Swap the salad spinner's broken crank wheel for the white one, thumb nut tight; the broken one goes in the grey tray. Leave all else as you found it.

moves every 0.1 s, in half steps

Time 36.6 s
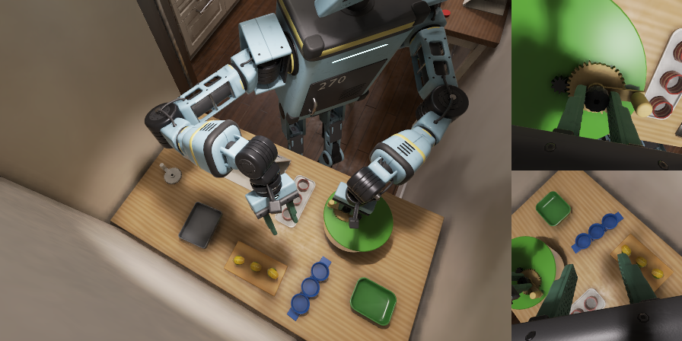C565 R508676291527584453413501451049e431654357 L560722316500600500408500538026e617662368

L501502502502392499500
L501502502500394500500e500500500
L501502502501394502500
L501502502501394502500
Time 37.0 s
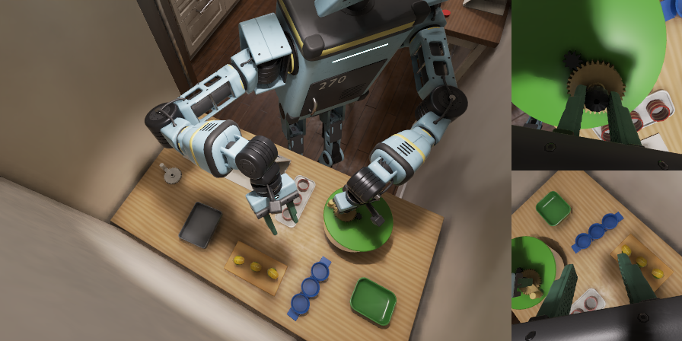C565 R508676291527584453413501451049e431654357 L560722316500600500404500470026e616662369

L500502500500392500500
L500502500501392502500e500502500
L500502500501394502500
L500502500500394500500
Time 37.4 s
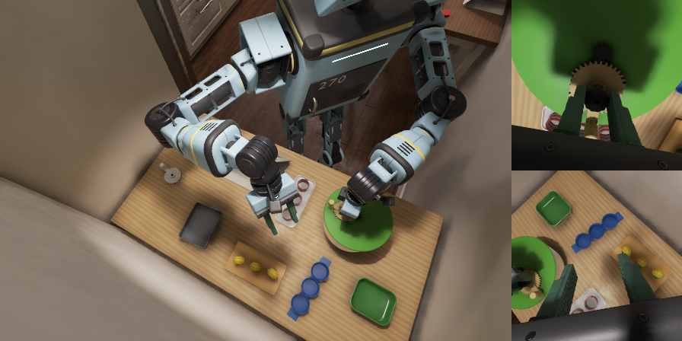C565 R508676291527584453413501451049e431654357 L560722316500600500463500407026e616663369

L500502500500394500500e502504499
L500502500501394502500
L500502500500400500500
L500502500500436500500
